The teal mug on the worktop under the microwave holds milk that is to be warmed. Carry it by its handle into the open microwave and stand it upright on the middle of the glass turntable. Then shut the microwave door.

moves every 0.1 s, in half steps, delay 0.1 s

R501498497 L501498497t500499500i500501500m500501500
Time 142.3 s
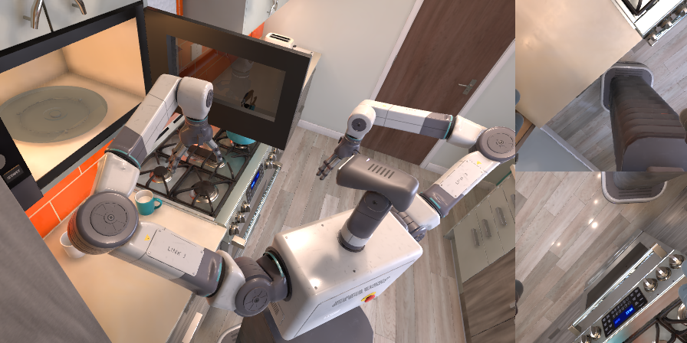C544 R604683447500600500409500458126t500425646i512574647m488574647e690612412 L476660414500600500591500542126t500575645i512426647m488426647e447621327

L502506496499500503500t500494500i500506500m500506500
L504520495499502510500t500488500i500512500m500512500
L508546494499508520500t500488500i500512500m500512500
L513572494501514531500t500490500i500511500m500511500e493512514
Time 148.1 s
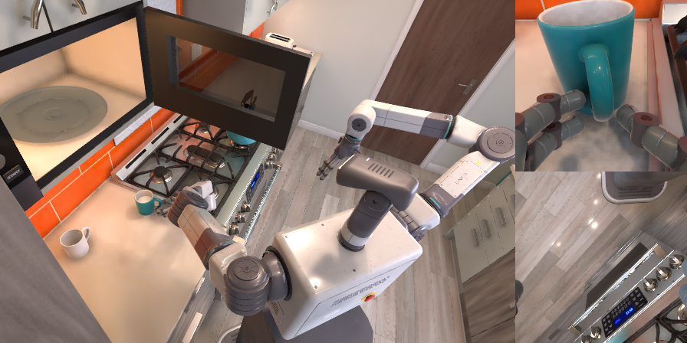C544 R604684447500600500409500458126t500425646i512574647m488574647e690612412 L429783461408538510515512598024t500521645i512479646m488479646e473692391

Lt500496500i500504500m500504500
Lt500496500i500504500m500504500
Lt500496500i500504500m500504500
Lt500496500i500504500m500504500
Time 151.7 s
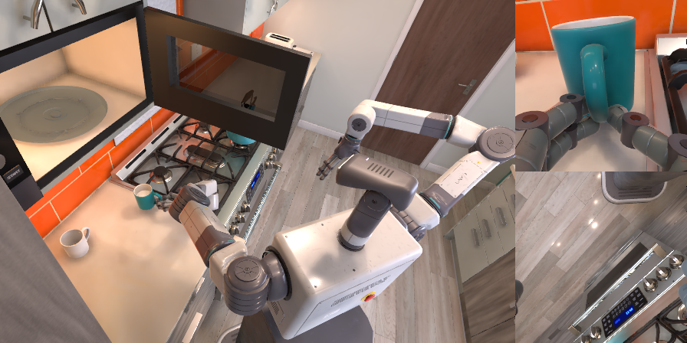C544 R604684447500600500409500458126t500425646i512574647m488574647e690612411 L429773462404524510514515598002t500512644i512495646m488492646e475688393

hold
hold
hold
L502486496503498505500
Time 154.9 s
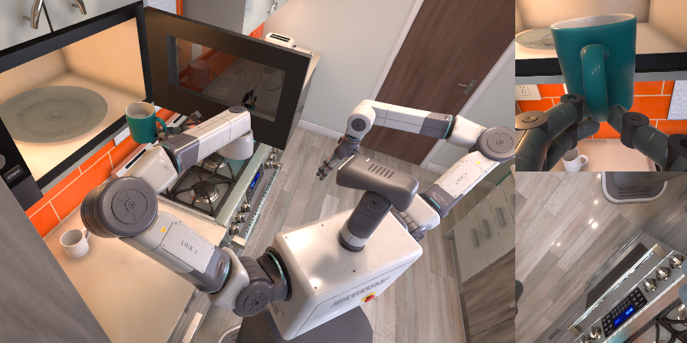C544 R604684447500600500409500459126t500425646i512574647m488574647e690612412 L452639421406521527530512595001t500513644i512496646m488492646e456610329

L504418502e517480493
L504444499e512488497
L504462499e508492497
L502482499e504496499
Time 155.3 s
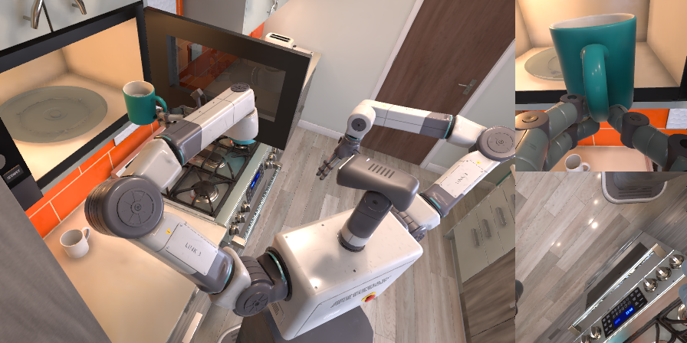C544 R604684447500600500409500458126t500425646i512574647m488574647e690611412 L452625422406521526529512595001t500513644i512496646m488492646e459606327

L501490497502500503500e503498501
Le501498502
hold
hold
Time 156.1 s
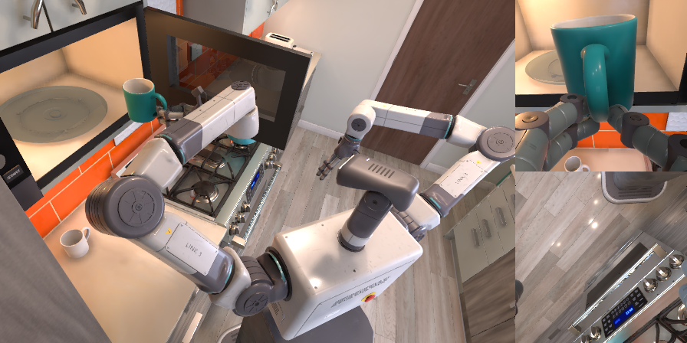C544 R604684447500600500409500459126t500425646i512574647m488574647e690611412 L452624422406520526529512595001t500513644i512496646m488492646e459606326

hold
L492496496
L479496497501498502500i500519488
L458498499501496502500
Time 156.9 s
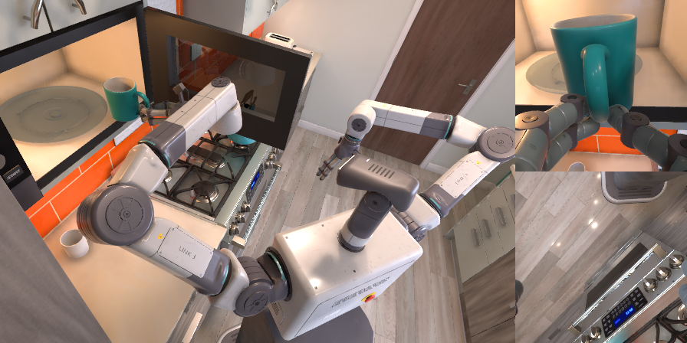C544 R604684447500600500409500459126t500425646i512574647m488574647e690612412 L438624423405521521524512596001t500513644i512496646m488492646e454611325

L415496501501492502500e476530497
L416496500501492502500e472536502
L416498500499492503500
L415498501499492503500
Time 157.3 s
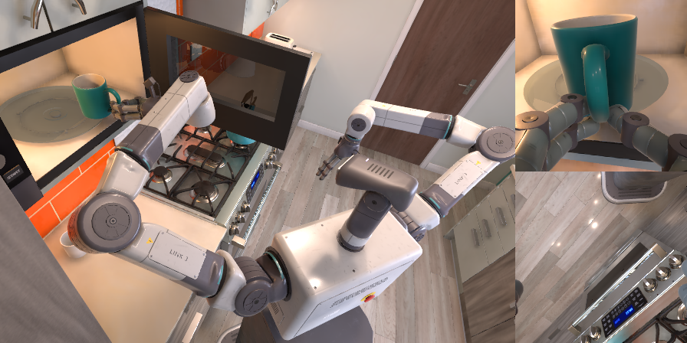C544 R603684447500600500409500458126t500425646i512574647m488574647e690612412 L419625423403521515518513598001t500513644i512496645m488492646e449618325

R503498498 L416498503501492502500
L417496502501490502500
L419496501499490503500
L430502503499494503500
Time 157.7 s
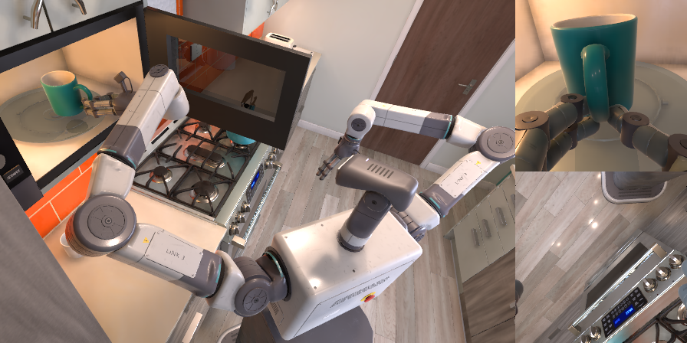C544 R603684447500600500409500459126t500425646i512574647m488574647e690612412 L401625424403522508511513599001t500513644i512496645m488492646e447621326

L447508504499496503500
L466514503
L481514503
L494514502
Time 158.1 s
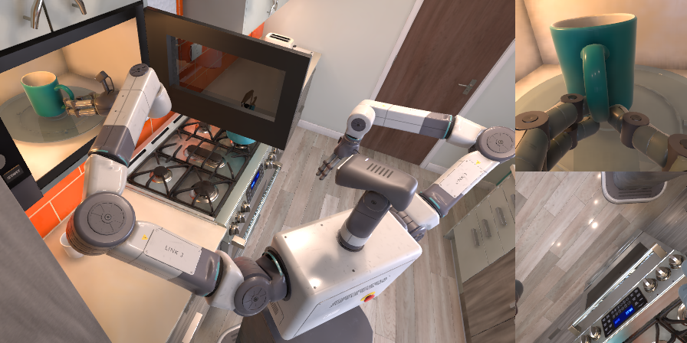C544 R603683447500600500409500458126t500425646i512574647m488574647e690612412 L390628425403522505508514599001t500513644i512496645m488492646e445623328

L502510499
hold
hold
L503496498501500502500
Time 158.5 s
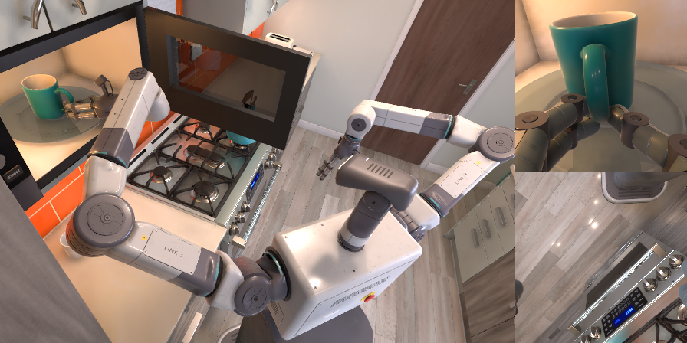C544 R604683447500600500409500458126t500425646i512574647m488574647e690612412 L389631426402521505508514599001t500513644i512497645m488492646e445625328

hold
Rt500503500i500498500m500498500 L503498498500500500500t500485493i500515491m500516493
R503496501501500504500t500508500i500492500m500492500 Lt500495498i500505497m500506498
R504494502501502509500t500512500i500488500m500488500 Lt500501500i500499500m500499500
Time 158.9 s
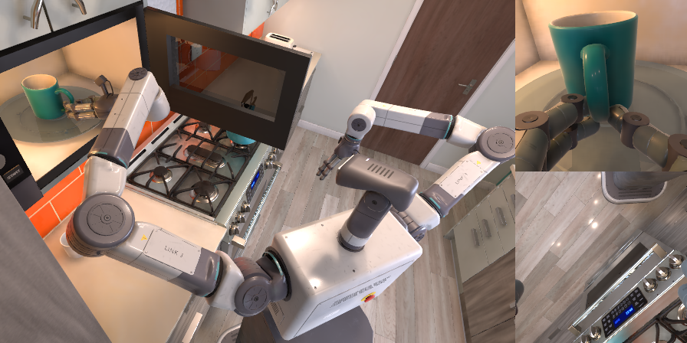C544 R604683447500600500409500458126t500427646i512572647m488572647e690612412 L389631426403522505508513599001t500513644i512497645m488492646e445625328

R506490506502502518500t500511500i500489500m500489500 Lt500501500
R507486510504502524500t500508499i500490499m500490499 Lt500501500i500498500m500498500
R507484514505502530500t500506500i500489500m500489500 Lt500502500i500498500m500497500
R504482517508502533500t500505500i500489500m500489500 Lt500506500i500493499m500492500
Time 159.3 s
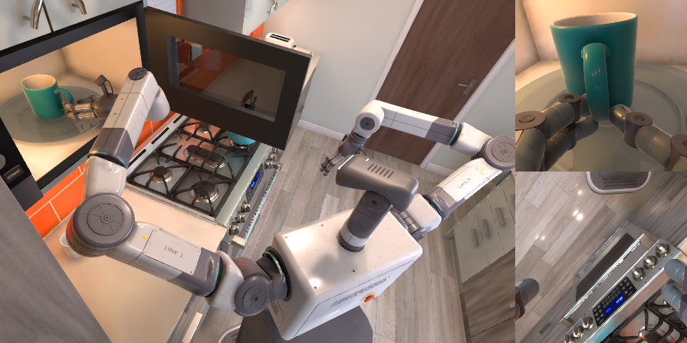C544 R604682449486599502409488460101t500440646i512558647m488558647e697619411 L389631426403522505508513599006t500515644i512493646m488490646e445625328

R500480519509500535500t500506500i500488500m500488500 Lt500514500i500482499m500483500
R494480521509498535500t500507500i500489500m500489500 Lt500515501i500475499m500481500
R484480520508494533500t500508500i500489500m500489500 Lt500510501i500480500m500488500
R479482519507492532500t500508500i500488500m500488500 L503496498t500503501i500492501
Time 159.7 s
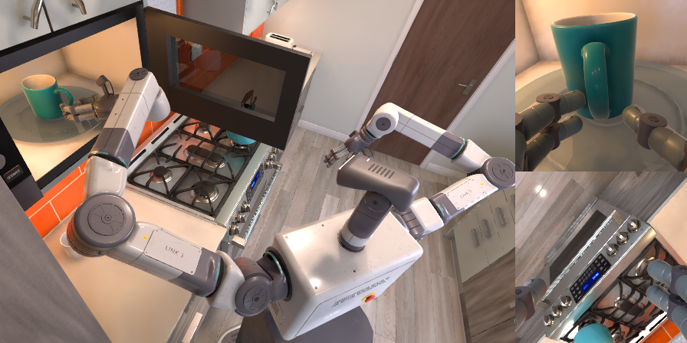C544 R603678453462592507415468458081t500447646i512545647m488545647e708638411 L389631426402521505508513599036t500528645i512475645m488474646e445625328

R473482520507488532500t500509500i500488500m500488500 L512496497i500500501
R467482519507486532500t500509500i500488500m500488500 L528496496t500499500
R466484518505486533500t500509500i500495500m500495500 L555492492e510484501
R466486518505486533500t500509500i500495500m500495500e491584530 L578490491
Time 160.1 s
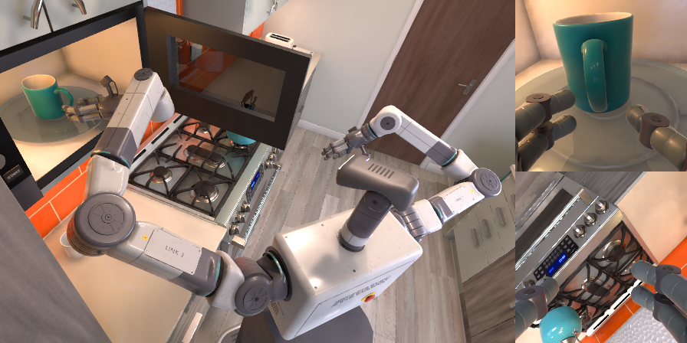C544 R596674458441581506428452449057t500457646i512531647m488531647e711655416 L393630426402521505508514599041t500529646i512471646m488472646e445624328

R467486519505486533500t500512500e490560521 L595488492
R464486519505486533500t500503499i500496499m500496499e496534508 L603488492
R463486517505488533500t500513497i500488497m500488497e492536513 L603494489
R462484515506488534500t500504500i500499500m500499500e485558517 L601506486501500497500
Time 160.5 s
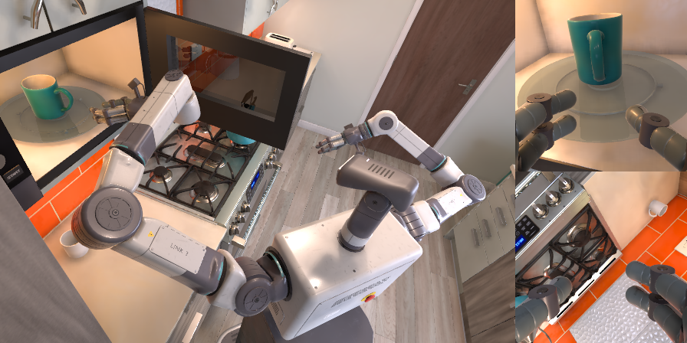C544 R588671462424565501447439441044t500467645i512527646m488527646e709668420 L413629425402521506509513599040t500529645i512472646m488472646e448620329

R458480513506488534500t500509499i500496499m500496499e478572524 L588536480499500496500
R457476514508490533500t500499501i500506501m500506501e470572527 L568562476500500493500
R450476511509490532500e460576534 L542594472498500489500
R446470512509488532500 L519604471499500488500
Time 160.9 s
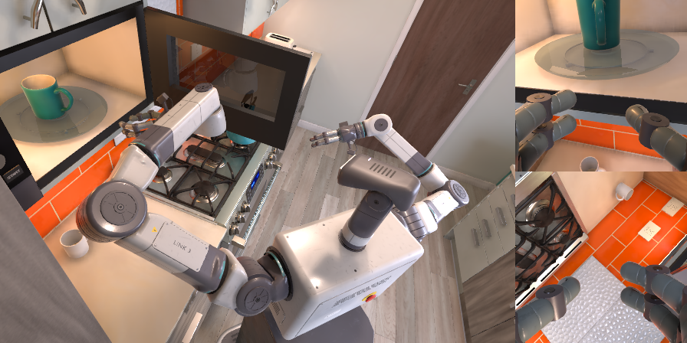C544 R579667466411545497468431435035t500473645i512525646m488525646e705681425 L430638421403524506510513599040t500529645i512472646m488472646e449617331

R439466514511488531500 L505610468499500488500
R431460515513486530500 L505612468498502487500
R423456515515486526500 L505610468498502487500
R420454512515484523500 L506610470499502488500
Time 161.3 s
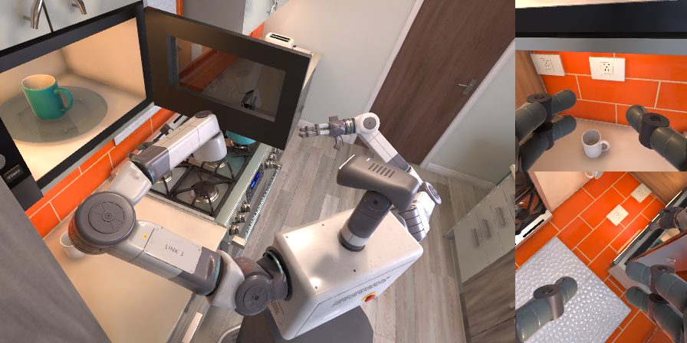C544 R566660469404525491489432427040t500471645i512528646m488528646e692696434 L432661415406532507512513598040t500529645i512472646m488472646e444625330

R418454511514484517500 L508610468499500488500e483536497
R419456508513486513500 L508606468499500488500e484534498
R418454506514488507500 L508610468499502488500e484538498
R418452504512488504500 L509610470499502488500
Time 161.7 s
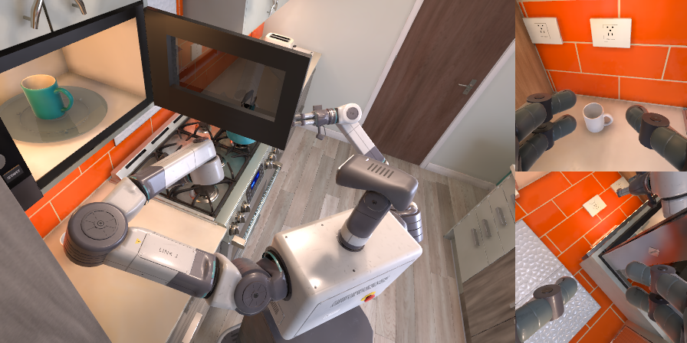C544 R548651472403515481506440420040t500471645i512528646m488528646e672701446 L434685409409540507513513598040t500529645i512472646m488472646e440633328

R420456502511488502500 L508608468499502488500
R417456502510488501500 L509608470497502488500
R417454502509490499500 L509608470499502488500
R418454499508492497500 L509610470499502488500e492536513
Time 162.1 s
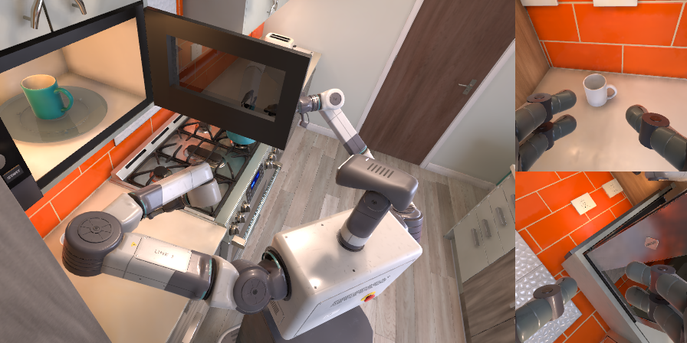C544 R531642473405516474514446417040t500471645i512528646m488528646e652696456 L435708404412547508516513598040t500529645i512472646m488472646e437642328

R420454498508494497500 L509610470499502488500e493532514
R420454495508494497500 L509606470499502488500
R418454492509494496500 L511610469499502488500e491550508
R420456491509496496500 L510606472499502488500e491556504
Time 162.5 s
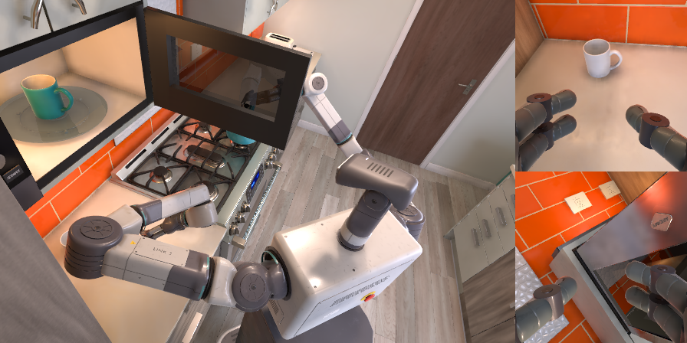C544 R513633473407520469518450415040t500471645i512528646m488528646e634685460 L437732398416554509518512598040t500529645i512472646m488472646e435649331

R426458489509498496500 L508598473498502489500e493558504
R437462489509500496500 L508582476499502491500e494548499
R457472490508500497500 L508560483500502493500e497536499
R474480493506500498500 L507538488
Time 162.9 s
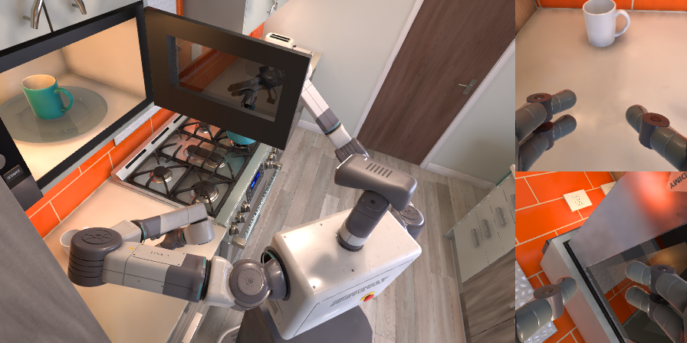C544 R498626471409525469518456412040t500471645i512528646m488528646e619673460 L438752393420559509520512597040t500529645i512472646m488472646e434660331

R491490497 L507516496501502497500
hold
hold
L502496499
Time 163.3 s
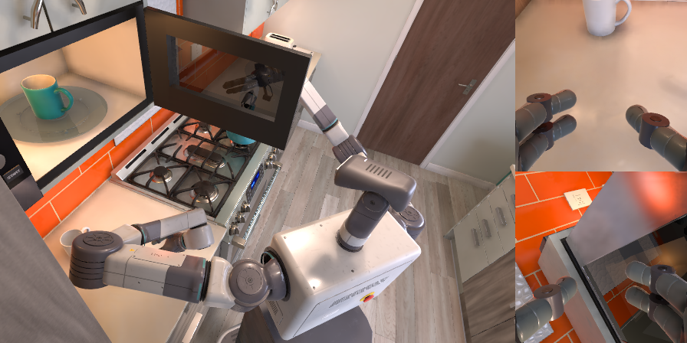C544 R495624470409526469518457411040t500471645i512528646m488528646e614669459 L439756392421561510521511597040t500529645i512472646m488472646e434663331

hold
R503498498
R506496498
R508496497 L503494501
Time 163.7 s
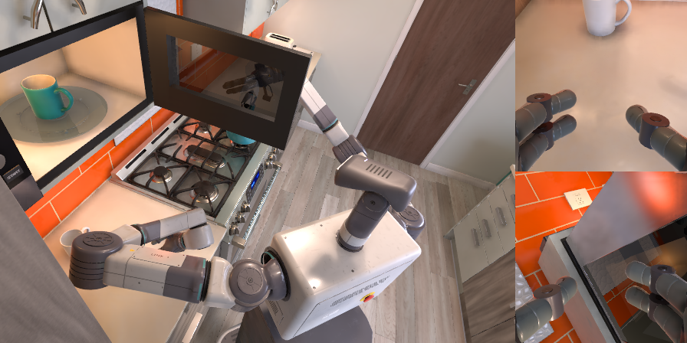C544 R495624470409526469518457411040t500471645i512528646m488528646e614669459 L439756392421561510521511597040t500529645i512472646m488472646e434663331

hold
R506496498
hold
hold
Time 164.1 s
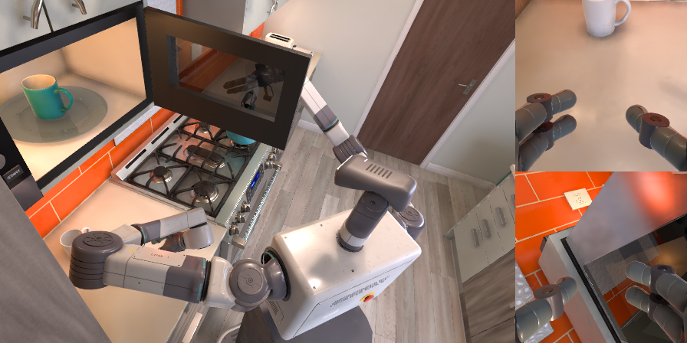C544 R495624470409526469518457411040t500471645i512528646m488528646e615669460 L439755392421561510521511597040t500529645i512472646m488472646e434663331

R500498486
R497498473501502502500
R492498462
R491498458
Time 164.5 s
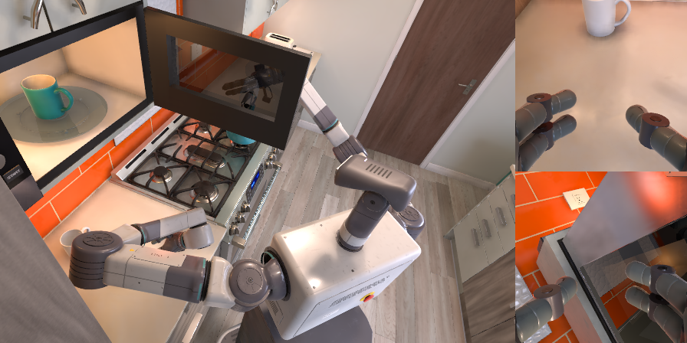C544 R494624467408526470517458411040t500471645i512528646m488528646e615670460 L439756392421561510521511597040t500529645i512472646m488472646e434663331

R489500450499500503500
R486500447
R482500437501502504500
R478498426502504506500
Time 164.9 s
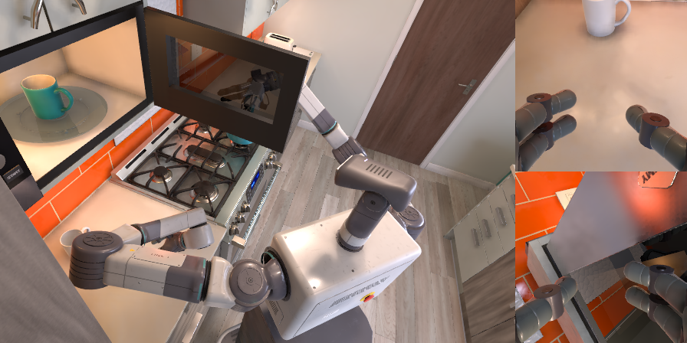C544 R491625457408525470517458411039t500471645i512527646m488528646e615671460 L439755392421561510521511597040t500529645i512472646m488472646e434663331

R475498423500504507500
R472496425500502507500
R465498429500502507500
R460496433500504507500
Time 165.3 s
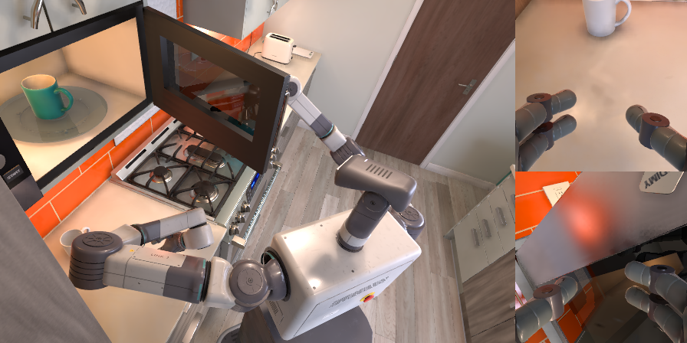C544 R484625442406520473517459411039t500471645i512527646m488528646e613672459 L439755392421561510521511597040t500529645i512472646m488472646e434663331

R456498438500504507500e463494488
R453498440500504507500e460494486
R449498440500504507500e458492484
R445500445500504507500e455488482
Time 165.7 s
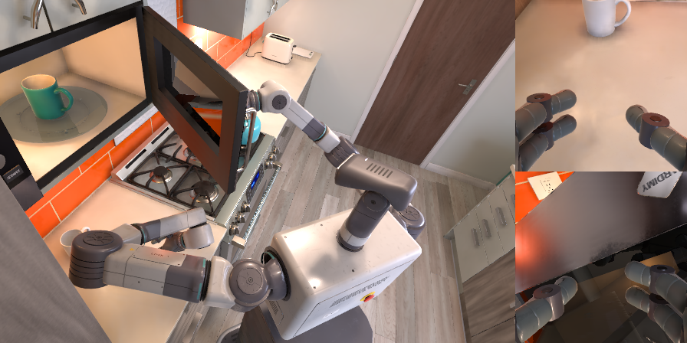C544 R474625429404516475516460410039t500471645i512528646m488528646e606670457 L439755392421561510521511597040t500529645i512472646m488472646e434663331

R441496450501504509500e450486478
R438496457503504508500e450490475
R437498463500504507500
R433500468500504507500
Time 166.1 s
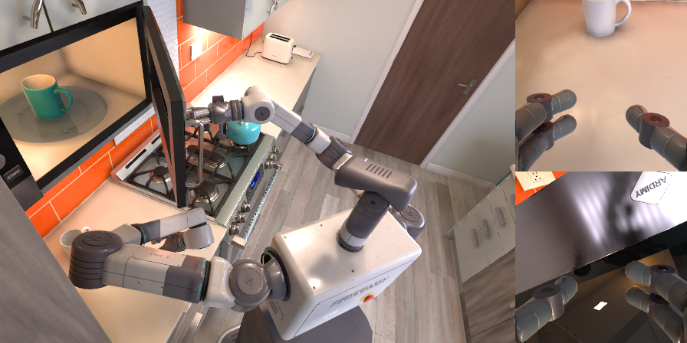C544 R461624420403511478516461409040t500471645i512528646m488528646e597667453 L439755392421561510521511597040t500529645i512472646m488472646e434663331

R432496473501506509500
R431498476501506509500
R430498481501506509500
R433496486501504509500
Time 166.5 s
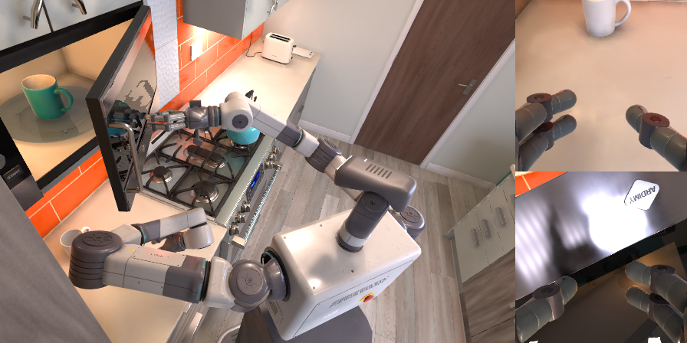C544 R445625415402506481515462409040t500471645i512528646m488528646e585665445 L439755392421561510521511597040t500529645i512472646m488472646e434663331

R442496493502504506500
R450498497502504506500
R460496500502504506500
R465498502499504506500
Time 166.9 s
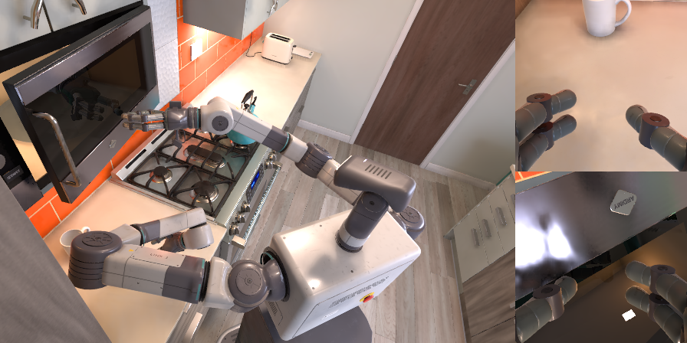C544 R432625413401502483515464408040t500471645i512528646m488528646e575664437 L438756392421561510521511597040t500529645i512472646m488472646e434663331

R472496502501504504500
R477496501501504504500e477494472
R484496501e485490481
R490496499e486492483
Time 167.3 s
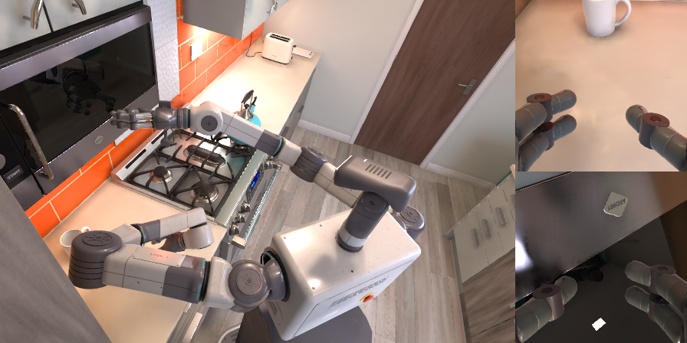C544 R425625414401499486514464408040t500471645i512528646m488528646e570664431 L439755392421561510521511597040t500529645i512472646m488472646e434663332

R496498501t500498501e491498487
Re495500489
R498500501501500502500t500496501
Rt500495501
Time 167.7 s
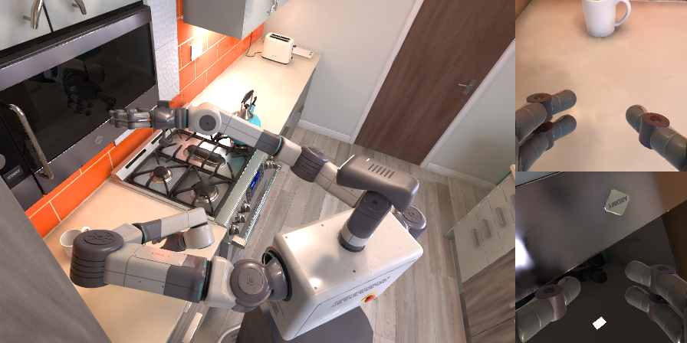C544 R425624414401498486513464408037t500474644i512528646m488528646e569662429 L439755392421561510521511597040t500529645i512472646m488472646e434662332

R499498498t500494502
R502498499t500490502i500503500m500503500
R510500501t500482502i500508500m500508500
R522504505t500476501i500512500m500512500
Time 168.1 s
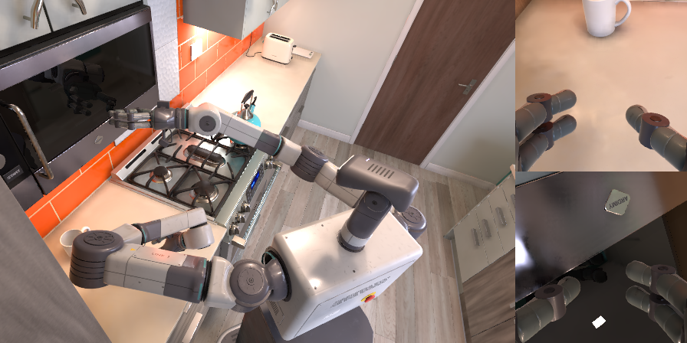C544 R425624414401498486513465407039t500473644i512529646m488529646e569662429 L439755392421561510521511597040t500529645i512472646m488472646e434663332

R544510509t500475500
R565514512t500480499
R579516510t500496500
R577514507t500507500
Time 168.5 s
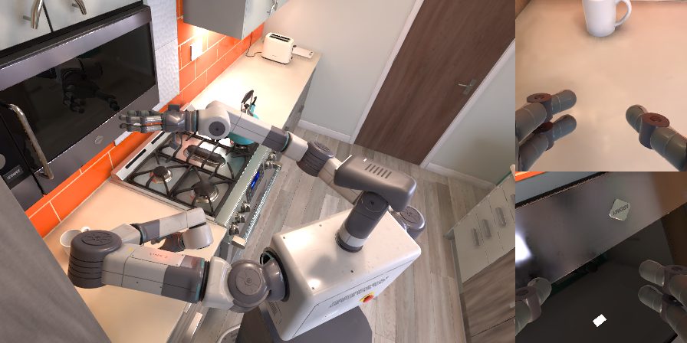C544 R433627416401498487513465407075t500448645i512540646m488540646e576663438 L438756392421561510521511597040t500529645i512472646m488472646e434662332

R560508501t500510500
R538506496t500508500
R518502495
hold
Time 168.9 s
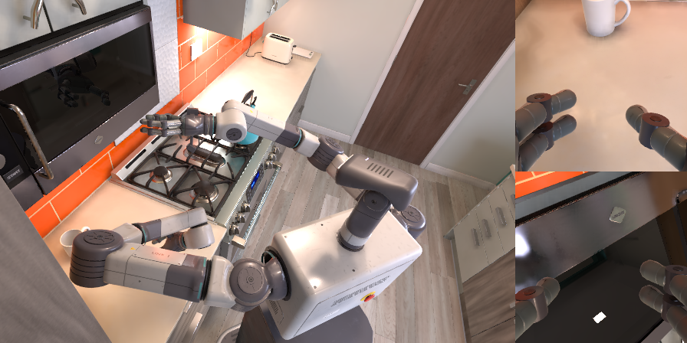C544 R444630417401498486514465407066t500457645i512540646m488540646e586664446 L439755392421561510521511597040t500529645i512472646m488472646e434663332

R503498498
hold
hold
hold
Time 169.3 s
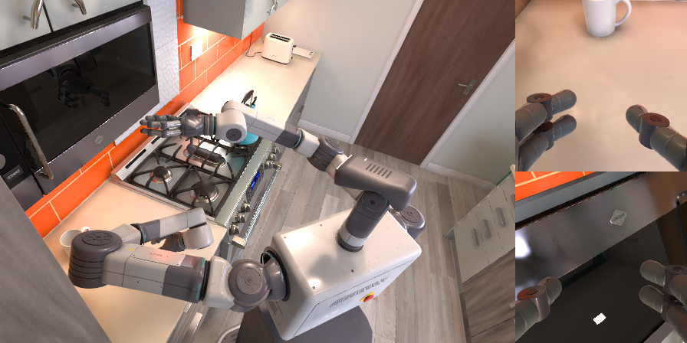C544 R444630417401498486514465407065t500458645i512540646m488540646e587665447 L438756392421561510521511597040t500529645i512472646m488472646e434663332

R508494497
R508494497
hold
hold
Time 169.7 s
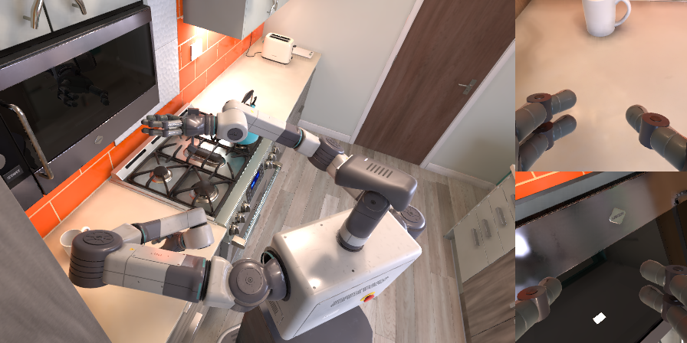C544 R444629417401498486514465407065t500458645i512540646m488540646e587665447 L439755392421561510521511597040t500529645i512472646m488472646e434663332

hold
hold
R505496497
hold
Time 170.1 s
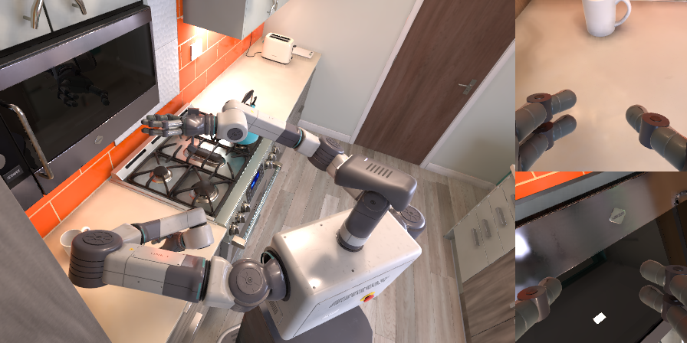C544 R444629417401498486514465407065t500458645i512540646m488540646e587665447 L439756392421561510521511597040t500529645i512472646m488472646e434663332

R505496497
hold
hold
hold
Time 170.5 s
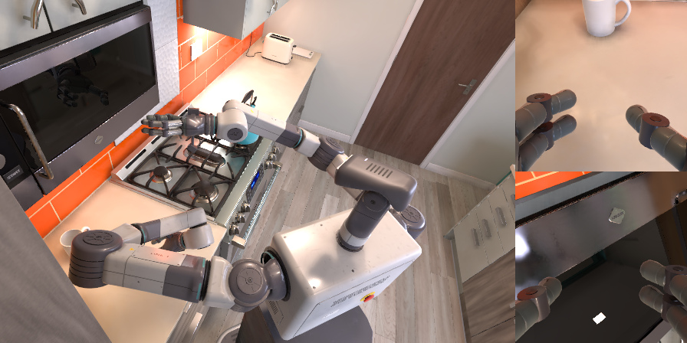C544 R444629417401498486514465407065t500458645i512540646m488540646e587664447 L439755392421561510521511597040t500529645i512472646m488472646e434663332

hold
hold
hold
hold
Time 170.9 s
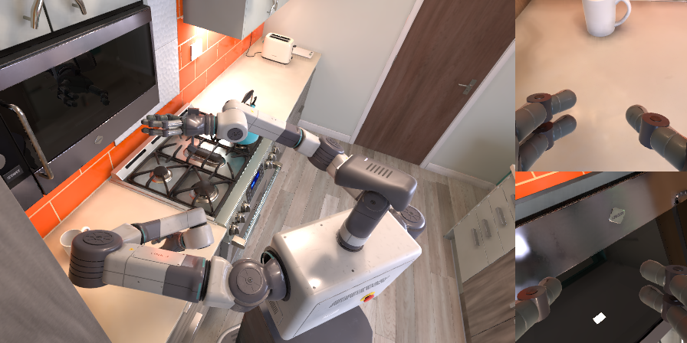C544 R444629417401498486514465407065t500458645i512540646m488540646e587664447 L439755392421561510521511597040t500529645i512472646m488472646e434663332

hold
